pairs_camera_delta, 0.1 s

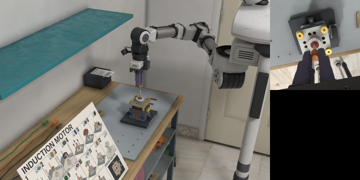R 18 -30 1637, -2 89 45, 40 -41 82, 13. Base. Camera 1733, 2 -89 -46

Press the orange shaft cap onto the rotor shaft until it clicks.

position x=-3 y=+3 z=-1 rotation rx=-0.1 ry=-0.6 rz=-0.1 grip=-13 | base forward=+0 left=+0 turn_left=+0.0
